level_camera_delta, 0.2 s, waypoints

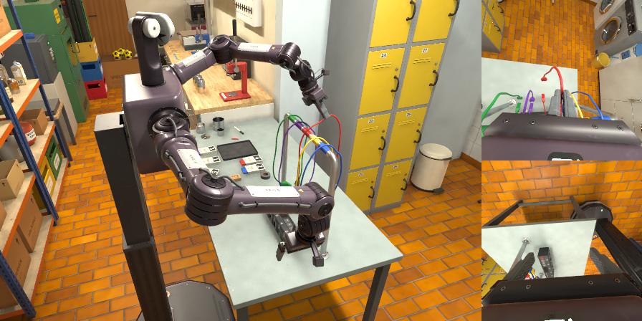R 150 806 742, -11 93 36, -95 0 -31, 110. L 321 568 1235, 52 85 -11, 23 -26 -94, 5. Base. Camera 1873, -2 53 85, 100 3 0

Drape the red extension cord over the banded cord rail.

R499500500 L504548502504499507525 B500500500
